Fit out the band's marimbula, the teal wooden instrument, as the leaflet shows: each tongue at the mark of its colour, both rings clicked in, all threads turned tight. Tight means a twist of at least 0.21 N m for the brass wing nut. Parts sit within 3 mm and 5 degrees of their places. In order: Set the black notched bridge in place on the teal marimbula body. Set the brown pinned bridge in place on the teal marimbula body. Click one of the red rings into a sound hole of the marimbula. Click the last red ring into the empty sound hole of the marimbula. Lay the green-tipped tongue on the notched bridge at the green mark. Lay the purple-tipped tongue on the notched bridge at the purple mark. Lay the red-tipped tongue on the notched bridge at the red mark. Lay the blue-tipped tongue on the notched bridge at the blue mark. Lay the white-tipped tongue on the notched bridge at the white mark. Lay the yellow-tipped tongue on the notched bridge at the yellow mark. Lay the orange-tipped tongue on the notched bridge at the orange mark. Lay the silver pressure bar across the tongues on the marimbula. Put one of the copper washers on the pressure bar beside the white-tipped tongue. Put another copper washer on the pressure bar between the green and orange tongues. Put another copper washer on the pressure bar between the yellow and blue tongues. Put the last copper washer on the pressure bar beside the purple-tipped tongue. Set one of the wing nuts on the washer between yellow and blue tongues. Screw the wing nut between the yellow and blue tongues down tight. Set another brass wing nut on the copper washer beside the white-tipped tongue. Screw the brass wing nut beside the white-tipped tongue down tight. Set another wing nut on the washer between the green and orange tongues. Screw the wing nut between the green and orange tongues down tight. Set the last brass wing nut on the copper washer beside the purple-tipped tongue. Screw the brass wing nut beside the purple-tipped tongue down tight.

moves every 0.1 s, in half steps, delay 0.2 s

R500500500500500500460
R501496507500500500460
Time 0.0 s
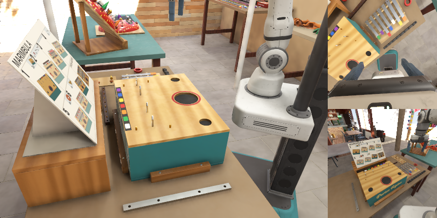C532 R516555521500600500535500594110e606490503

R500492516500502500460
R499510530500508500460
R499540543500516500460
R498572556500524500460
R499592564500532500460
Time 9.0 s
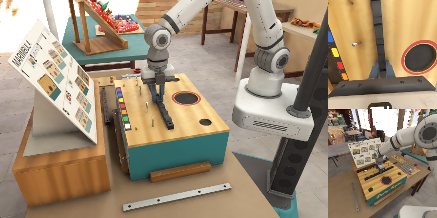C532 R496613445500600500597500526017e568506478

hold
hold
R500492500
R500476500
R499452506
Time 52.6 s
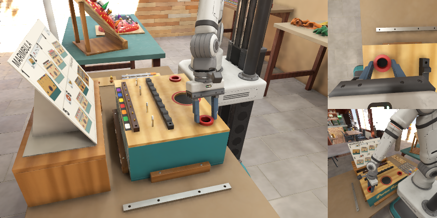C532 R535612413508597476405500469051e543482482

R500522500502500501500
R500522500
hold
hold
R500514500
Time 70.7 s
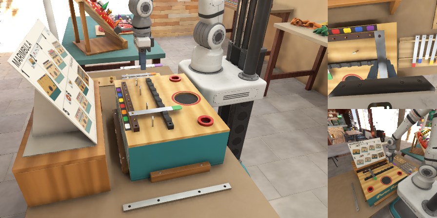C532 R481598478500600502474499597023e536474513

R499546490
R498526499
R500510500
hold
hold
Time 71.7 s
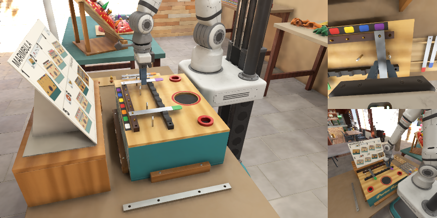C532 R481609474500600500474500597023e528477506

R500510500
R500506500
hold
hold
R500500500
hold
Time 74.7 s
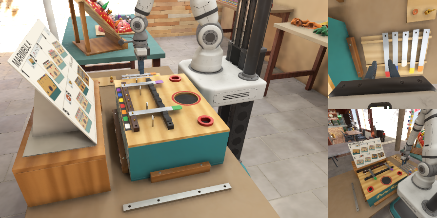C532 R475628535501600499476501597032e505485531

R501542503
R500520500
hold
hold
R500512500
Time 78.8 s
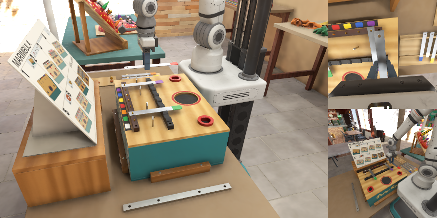C532 R486595475499600502475498597023e540473515

R517512376498498499500
R514526386
R509542415
R505554446
R502552476
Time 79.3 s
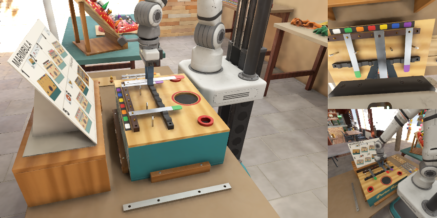C532 R489599447500600502474498597023e532478499

R500542491
R500524500
hold
hold
hold
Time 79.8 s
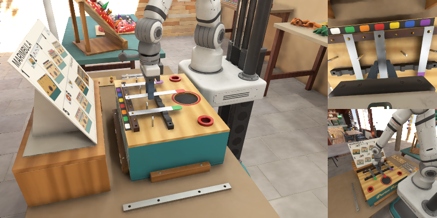C532 R489608444500600501474499597023e528481492

R500504500498502499500
R500508500
R500512500
R500512500
R500512500
R500508500
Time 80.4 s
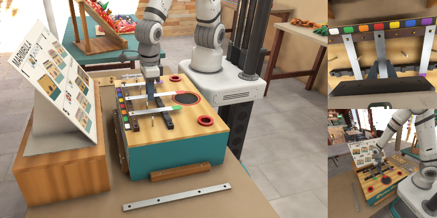C532 R489610443500600500475500597023e527481491

R500504500
hold
R500500500
hold
R500500500500500500510
R500500500500500500509
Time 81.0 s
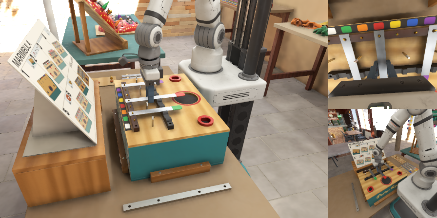C532 R489611443500600500475500597023e526482490

hold
R500498500
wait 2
R500496500
R500482500
R499462502
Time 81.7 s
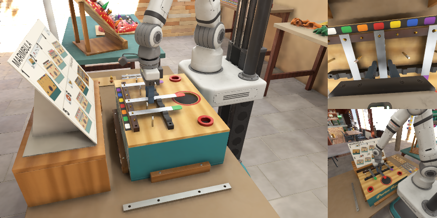C532 R489611443500600500475500597032e527482491

R499436511
R495420525
R489426565
R482448602
R476474629
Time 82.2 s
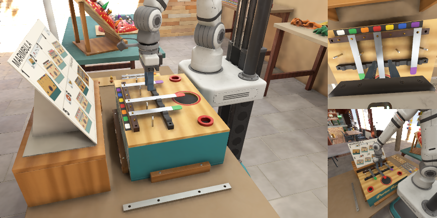C532 R488596449500600500475500597032e534476502

R473492634
R473508634502502501500
R473518634
R475528635
R475536635
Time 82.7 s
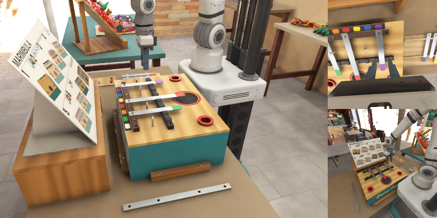C532 R482594482500600499476501597032e542473518

R474542632
R475548630
R475554626
R479562623
R479570619
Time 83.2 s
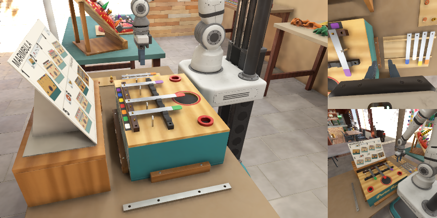C532 R477605515500600499476501597032e535474522

R478580612504502500500
R481590599
R484596585
R489592560502500501500
R493584537
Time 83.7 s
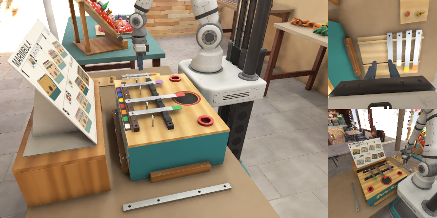C532 R473625542501600500477501597032e510482533

R497568517
R501548507
R501526503
hold
hold
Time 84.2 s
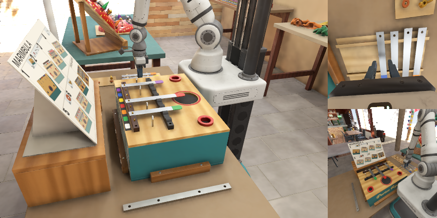C532 R472640547500600500477500597032e495492540

hold
R501510498
R501522498
R500532500
R498532499
R500528500
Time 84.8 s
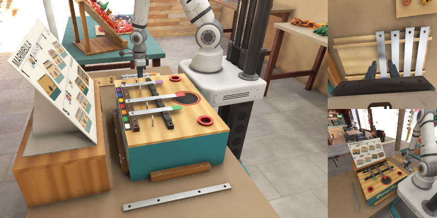C532 R472643546500600500477500597032e491495541

R500522500
R502512501
hold
hold
hold
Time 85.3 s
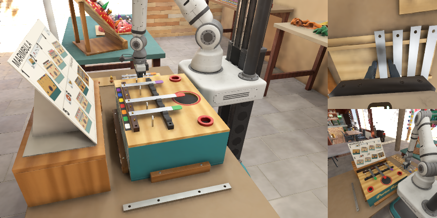C532 R472649547500600500477500597032e487499542

R500500500500500500468
hold
hold
hold
hold
R500498500
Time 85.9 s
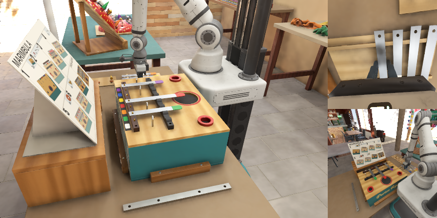C532 R472649547500600500477500597023e487499542

R500494500
R500480500
R501464498
R501438494
R502414485
R506396464
R509390443
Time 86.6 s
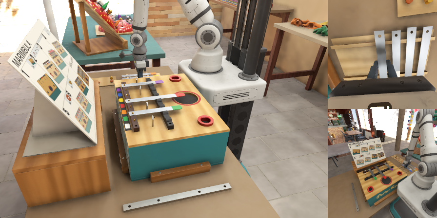C532 R472639546500600500477500597023e498489538

R514394423500498500500
R514402409
R518414398498498499500
R518422391
R519430385
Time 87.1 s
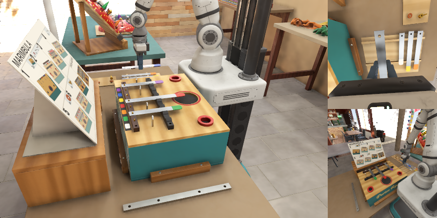C532 R475613528499600501476499597023e527476524

R519438380
R520448374
R521456372497498498500
R521466369
R522480368
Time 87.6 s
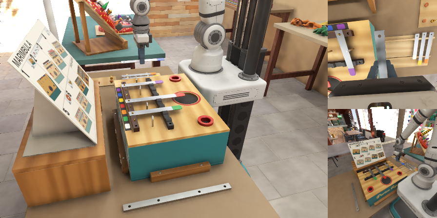C532 R479597499500600501476498597023e542473520

R521502372
R520522383
R515546417
R508562449
R503560479
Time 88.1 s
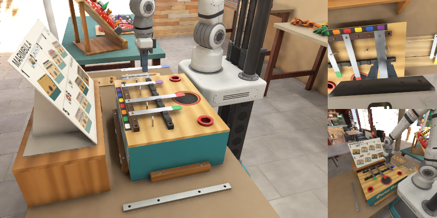C532 R484596468500600501475499597023e535475509

R499546493
R500526500
hold
hold
hold
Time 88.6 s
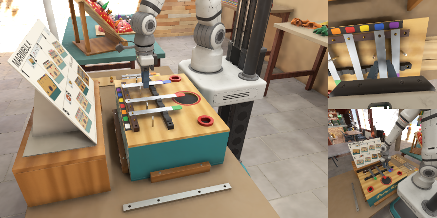C532 R484608464500600500475500597023e529478503

R500504500502498501500
R500508500
R500514500
R500516500
R500514500
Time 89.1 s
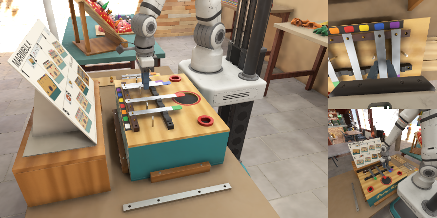C532 R484609464500600501474499597023e528478502

R500510500
R500506500
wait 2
R500502500500500500510
R500502500500500500509
hold
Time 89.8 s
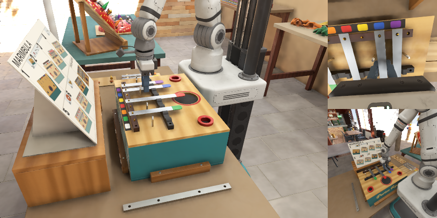C532 R484611464500600501474499597023e526479500

hold
R500490500
R500474500
R499450502
R500430509
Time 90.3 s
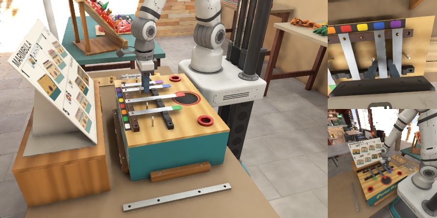C532 R484610464500600501474499597032e527478501

R495424534
R487434573
R480454606
R477478622500502500500
R479500628
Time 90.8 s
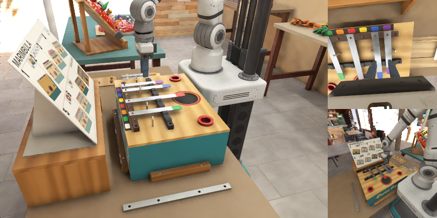C532 R482594474500600500474500597032e540474515

R479514628
R477524627
R478532625
R478540625503502499500
R479546623
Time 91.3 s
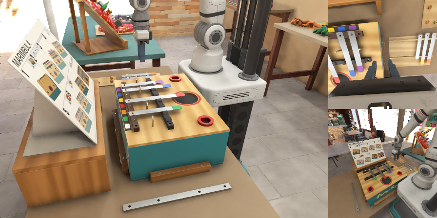C532 R478596505500600499475501597032e542473522

R478552621
R480560617
R481570611
R482578605502502501500
R484586594
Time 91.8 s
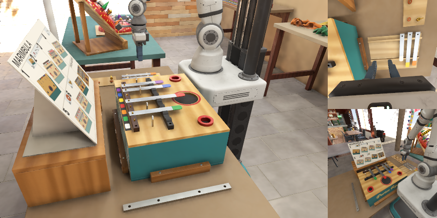C532 R473609536501600499476501597032e525476529

R487594580
R490592559
R493584537
R496570519
R500554509
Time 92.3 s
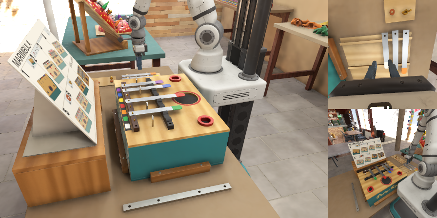C532 R470630555500600499477501597032e503488543

R500534504
R500516500
hold
hold
hold
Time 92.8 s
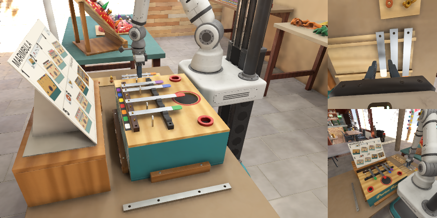C532 R470640557500600500477500597032e495493547

R500510500
R500522500
R500532500
R503532499
R503528499
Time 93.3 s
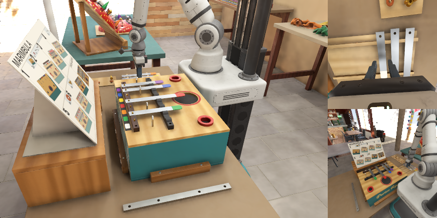C532 R470644557500600500476500597032e492496548

R502522501
R500512500
hold
hold
hold
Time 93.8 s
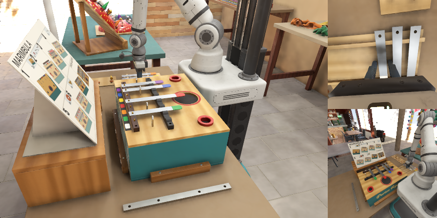C532 R470649557500600500476500597032e489500549

R500500500502500501468
hold
hold
hold
hold
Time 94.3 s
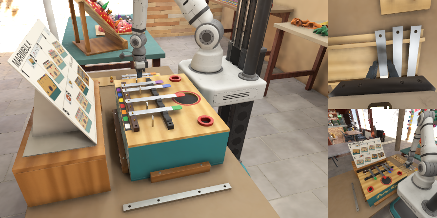C532 R470649557500600501476499597023e488499549

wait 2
R500498500
R500494500
R500480500
R501464498
R502440488
R505420471
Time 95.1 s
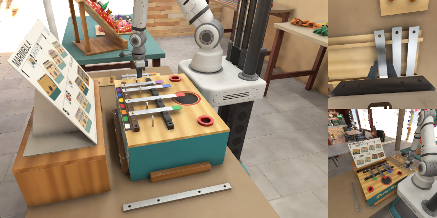C532 R470645557500600501477499597023e492496548

R509406443
R515404421498500499500
R517410404
R519416396
R522424391
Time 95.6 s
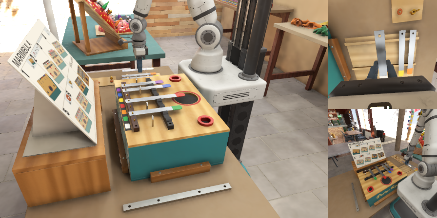C532 R473623542500600501477499597023e513481532

R522430386498498499500
R524436383
R526440379
R527448375
R528454373
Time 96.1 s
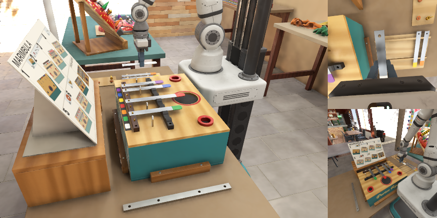C532 R478605513500600501476499597023e535474521

R529460372
R530466370
R531474368498498499500
R531482368
R532488366
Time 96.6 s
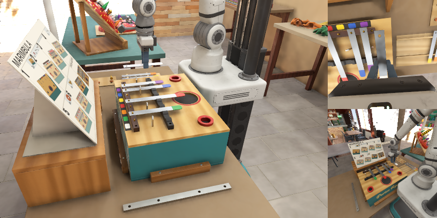C532 R484595481499600502476498597023e541473517

R530492365
R530498365
R528502364497498498500
R528508364
R527512366
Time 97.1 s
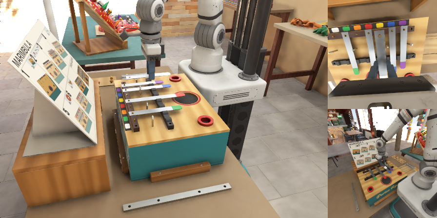C532 R491593447499600501475499597023e536476503

R524518371
R523526382
R516540406
R511552435
R505552466
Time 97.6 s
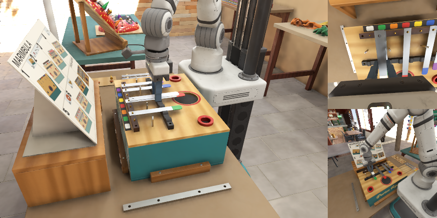C532 R496599417500600501474499597023e531484482

R500544488
R498526499
hold
hold
hold
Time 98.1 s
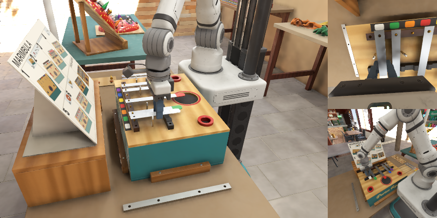C532 R497607413500600500474500597023e529488475

R502504501
R502510501502500501500
R502514501
R501514498
R500514500
R500512500
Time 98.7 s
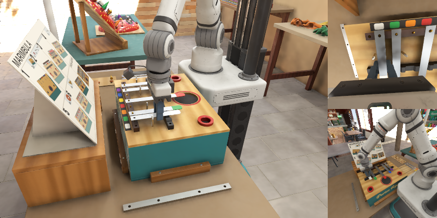C532 R497610413500600501474499597023e528489474

hold
hold
R500502500500500500510
R500502500500500500509
hold
